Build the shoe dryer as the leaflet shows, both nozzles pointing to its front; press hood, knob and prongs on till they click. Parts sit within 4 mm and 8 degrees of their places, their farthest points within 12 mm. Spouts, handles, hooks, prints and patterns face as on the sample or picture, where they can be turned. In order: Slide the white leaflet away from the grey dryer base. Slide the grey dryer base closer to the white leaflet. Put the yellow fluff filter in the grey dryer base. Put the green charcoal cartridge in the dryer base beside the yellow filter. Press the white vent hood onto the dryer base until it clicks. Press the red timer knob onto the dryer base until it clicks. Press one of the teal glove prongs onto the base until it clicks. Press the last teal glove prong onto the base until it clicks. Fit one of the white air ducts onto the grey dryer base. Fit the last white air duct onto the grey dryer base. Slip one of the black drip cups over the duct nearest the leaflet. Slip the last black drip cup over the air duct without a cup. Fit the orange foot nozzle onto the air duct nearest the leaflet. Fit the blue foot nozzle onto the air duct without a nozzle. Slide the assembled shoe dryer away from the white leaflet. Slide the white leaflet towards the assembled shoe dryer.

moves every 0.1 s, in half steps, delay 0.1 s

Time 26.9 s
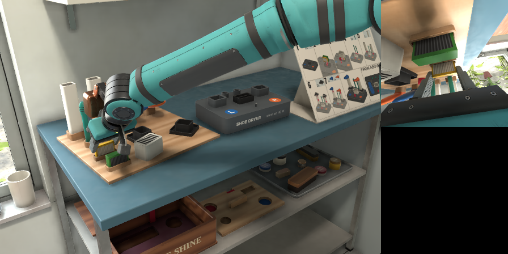C525 R436603459459576550423500436055

R500500500500500500490
R500500500500500500490
hold
hold
R503500500
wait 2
R503482500
R504462501
R515434507
R532414518
R563414537500502500500
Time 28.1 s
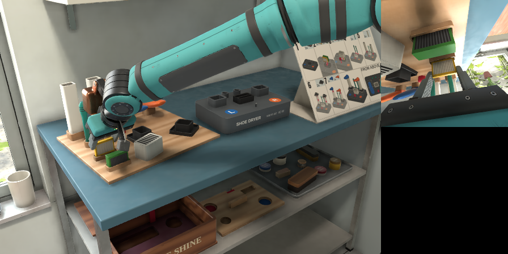C525 R437597460459576550423500436055

R593422554500504500500
R617438569500506500500
R630450575502506501500
R636460579500508500500
R637466581
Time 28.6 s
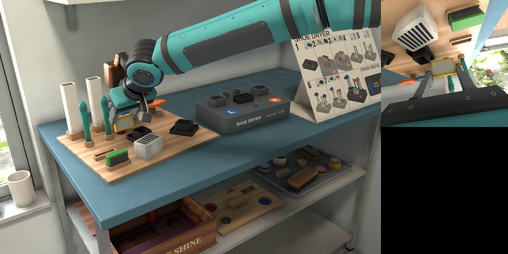C525 R452586469460576551422500438055

R638470580500508500500
R637472580
R638476580502506501500
R639476581500506500500
R639478580501508498500
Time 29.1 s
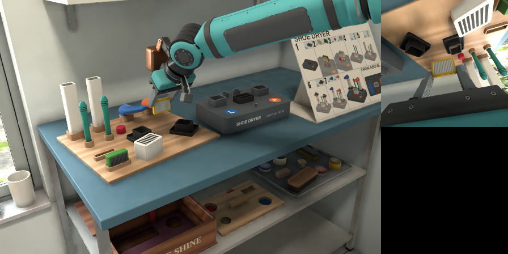C525 R480580486461576552419499441055

R639478581501508498500
R638478581501508498500
R638480582
R640482582500506500500
R640484582502508501500
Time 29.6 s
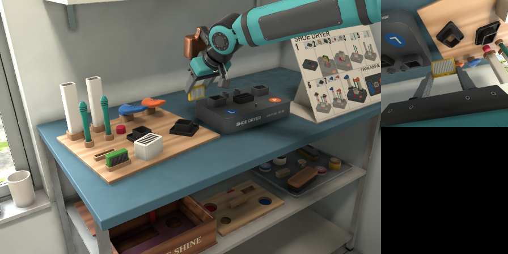C525 R506576502464576554417500444055

R639486581
R638490581503508499500
R633502578501506498500
R623516571501506498500
R596534555
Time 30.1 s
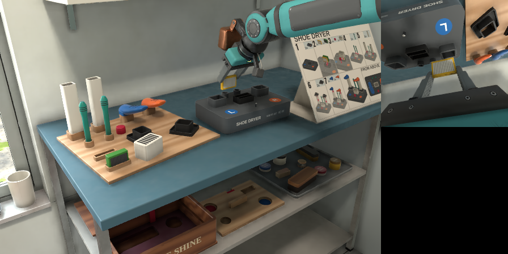C525 R532575517466576555415499448055

R566544538501504498500
R537544520
R518534509
R508520502
R503508499
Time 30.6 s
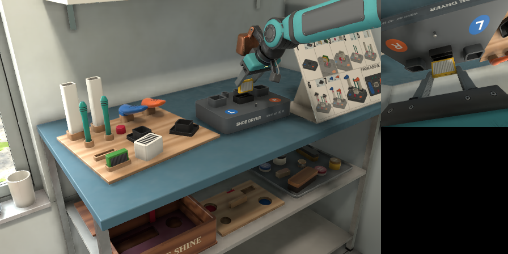C525 R542582523467576556414500449055

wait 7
R499498497
hold
hold
R499498497
hold
hold
R500502496
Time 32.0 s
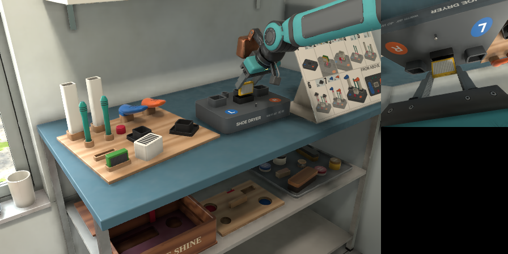C525 R542583523467576556414500449055

R502506497
R502510497
R501512498
R501514498
R501518498
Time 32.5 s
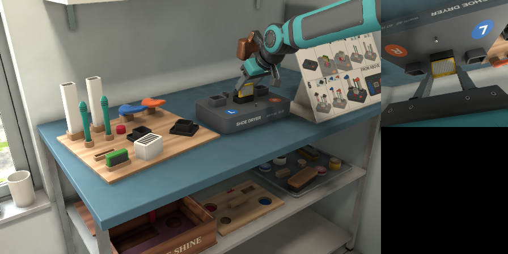C525 R542585523467576556414500449055

R501522498
R501526498
R501526498498500499500
R500522500
hold
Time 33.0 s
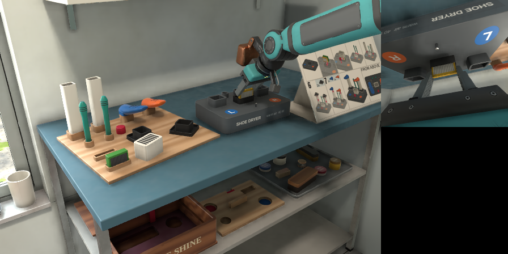C525 R542590523467576556414500449055

hold
hold
R501502498
R501500498500500500517
R499498497
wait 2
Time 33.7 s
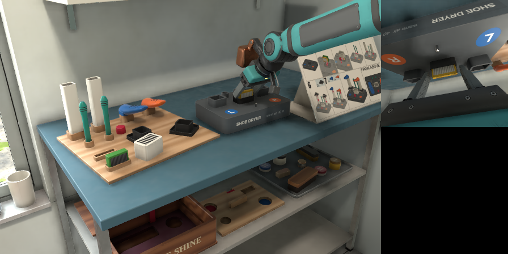C525 R542591523467576556414500449072

hold
R501496498
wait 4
R508482486
R510464471
R499448442
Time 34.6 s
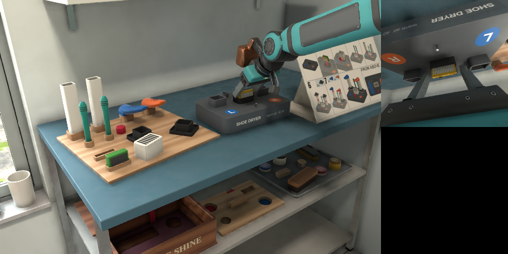C525 R542590523467576556414500449072

R478442415500498500500
R443454395500496500500
R417468389500494500506
R397486388502492501500
R388496388
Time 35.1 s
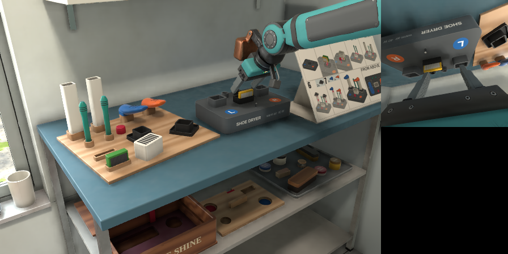C525 R537581508467576556414500448075

R381502389499492502500
R379502388499492502500
R377504391499492502500
R377506391499492502500
R377508392
